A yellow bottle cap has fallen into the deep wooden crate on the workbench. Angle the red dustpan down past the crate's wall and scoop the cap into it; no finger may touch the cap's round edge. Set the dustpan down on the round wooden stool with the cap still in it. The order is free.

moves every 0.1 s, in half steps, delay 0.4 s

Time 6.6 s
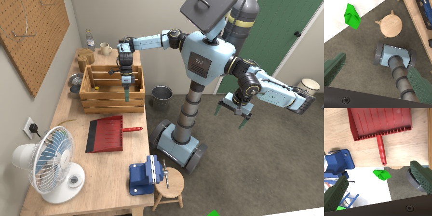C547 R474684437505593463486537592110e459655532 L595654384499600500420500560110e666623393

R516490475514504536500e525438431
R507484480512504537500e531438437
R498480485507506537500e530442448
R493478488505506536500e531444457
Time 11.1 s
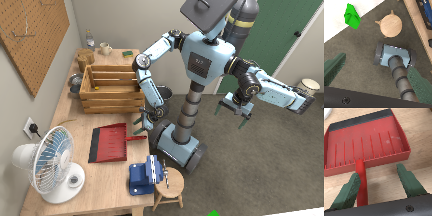C547 R484727415430571491487500599065e489651475 L595654384499600500420499560110e666623393

R500500500
hold
R495504496
R484516488
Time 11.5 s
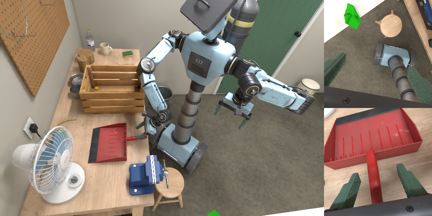C547 R488728409430571491487500599065e494653471 L595654384499600500420499560110e666623393

R474528483500502500500e516516496
R467538482e520522495
R471542485
R474540491
R480534497
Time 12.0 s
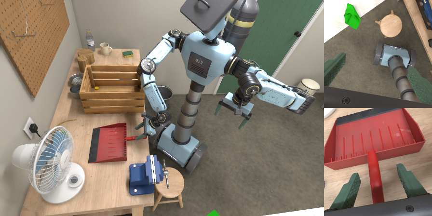C547 R487730408430571490486500599065e495655471 L595654384499600500420499560110e666623393

R486526499
R491516500
hold
R497502499
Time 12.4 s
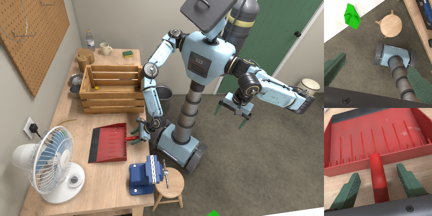C547 R480738405430571491488500599065e500661471 L595654384499600500420499560110e666623393

R499500498
hold
R500500500500500500460
R500500500500500500460
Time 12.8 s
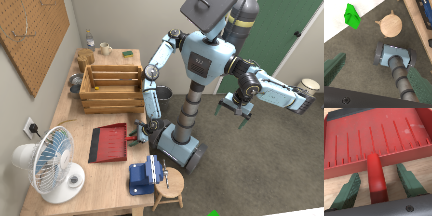C547 R478742405430571491487500599065e501664471 L595654384499600500420499560110e666623393

R500500500500500500460
R501500502500500500460
R501500502500500500467
hold
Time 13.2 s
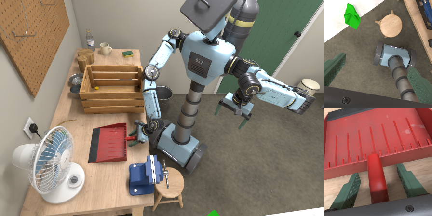C547 R478742404430571491487500599061e501664471 L595654384499600500420499560110e666623393

hold
hold
R500490500
R501476502501500497500
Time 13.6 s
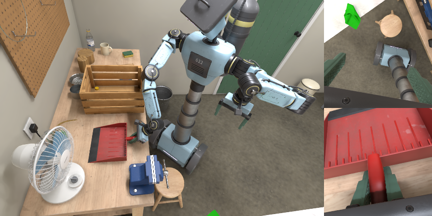C547 R478742405430571491487500599022e501664471 L595654384499600500420499560110e666623393

R502456503501500497500
R507440508501500497500e466452505
R506424510500500496500e460438507
R502412512501500493500
R502406515501500493500
